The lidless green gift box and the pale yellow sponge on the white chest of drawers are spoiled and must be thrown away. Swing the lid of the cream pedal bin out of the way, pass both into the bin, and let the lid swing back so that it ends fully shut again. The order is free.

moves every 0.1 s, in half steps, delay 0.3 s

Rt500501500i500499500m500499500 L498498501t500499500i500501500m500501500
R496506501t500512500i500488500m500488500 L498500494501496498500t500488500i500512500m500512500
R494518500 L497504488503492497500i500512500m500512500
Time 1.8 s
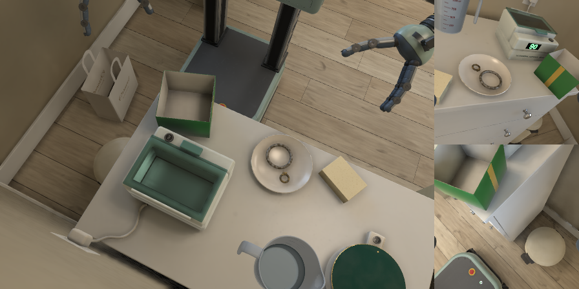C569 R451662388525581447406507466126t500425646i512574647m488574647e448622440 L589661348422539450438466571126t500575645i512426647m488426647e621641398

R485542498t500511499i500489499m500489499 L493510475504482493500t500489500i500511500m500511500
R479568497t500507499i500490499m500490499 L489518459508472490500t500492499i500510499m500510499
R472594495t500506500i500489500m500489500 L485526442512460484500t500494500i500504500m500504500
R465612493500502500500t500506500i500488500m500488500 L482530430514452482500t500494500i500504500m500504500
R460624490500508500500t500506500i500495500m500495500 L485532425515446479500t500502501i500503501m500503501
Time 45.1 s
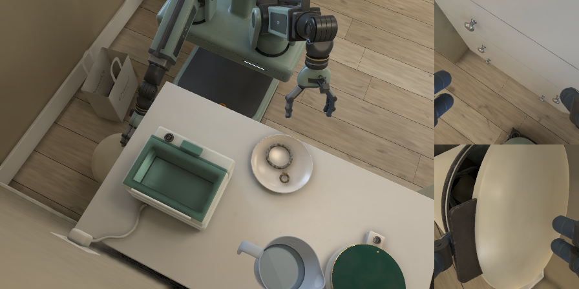C569 R427842385466580450456440434083t500449645i512549646m488549646e457783436 L576726361505587450400500491099t500559646i512442647m488442646e571691409

R501532502
R500520500
R500510500t500501500
hold
hold
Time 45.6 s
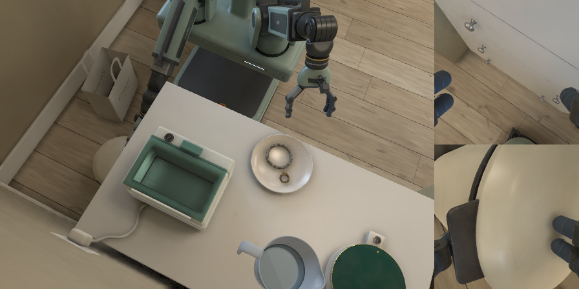C569 R428857386466580450456440433084t500448645i512549646m488549646e457795436 L576726361505587450400500491099t500559646i512442647m488442646e571691409

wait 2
R503498503t500495500i500506500m500506500
R506496509t500487500i500514500m500516500
R513492517m500514500
R516484521m500508500
R517468516501498498500i500503500
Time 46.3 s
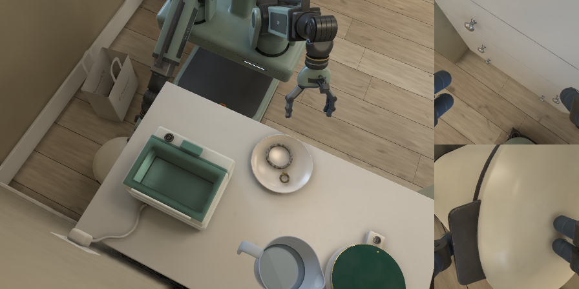C569 R428858387467580450455440433093t500445646i512554647m488555647e458796437 L576726361505587450400500491099t500559646i512442647m488442646e571691409

R512450505503498497500
R501428487505500495500
R492410475507500494500
R486396471507500494500
R485390473507500496500
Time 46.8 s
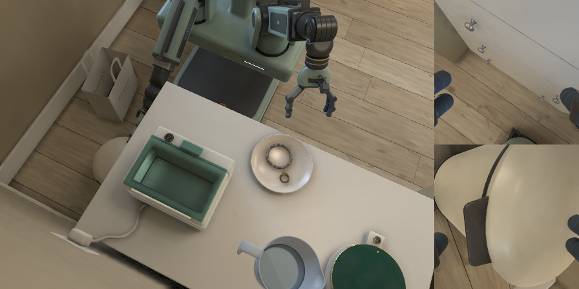C569 R431850389468581452455442432110t500436645i512563647m488563647e460788439 L576726361505587450400500491099t500559646i512442647m488442646e571691409

R486386477507500496500
R489388482505500497500
R493396489505500497500
R495410495503500497500
R497432497503500497500
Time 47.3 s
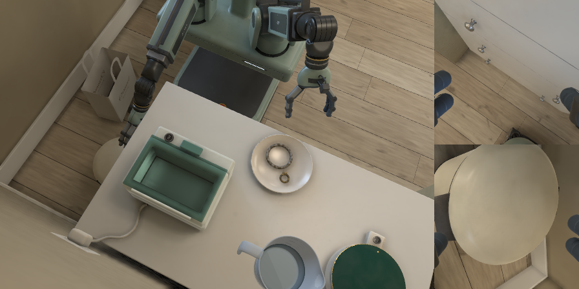C569 R428825384471585456453448429110t500436645i512563647m488563647e456768432 L576726361505587450400500491099t500559646i512442647m488442646e571691409

R498454499
R498476499
R498490501
hold
hold
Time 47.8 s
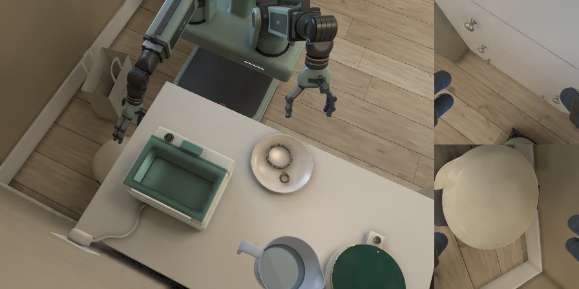C569 R428811383473587458452450428110t500436645i512563647m488563647e455756431 L576726361505587450400500491099t500559646i512442647m488442646e571691409

hold
hold
R500500500
hold
hold
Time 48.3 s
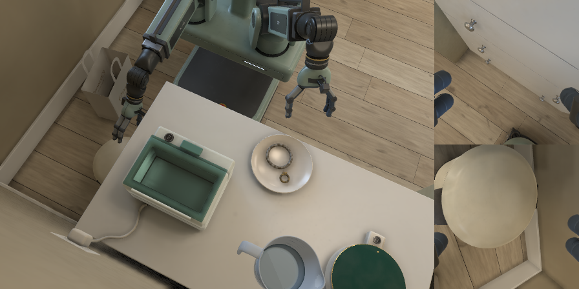C569 R427811383473587458452450428110t500436645i512563647m488563647e455756431 L576726361505587450400500491099t500559646i512442647m488442646e571691409

hold
hold
hold
hold
hold
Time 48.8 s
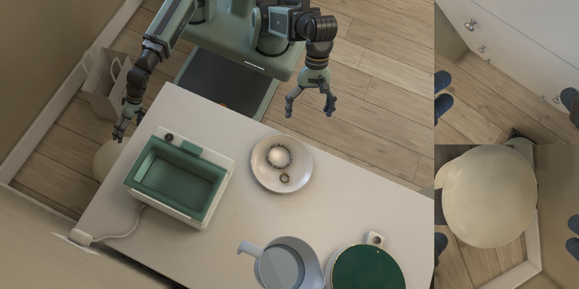C569 R428811383473587458452450428110t500436645i512563647m488563647e455756431 L576726361505587450400500491099t500559646i512442647m488442646e571691409

done
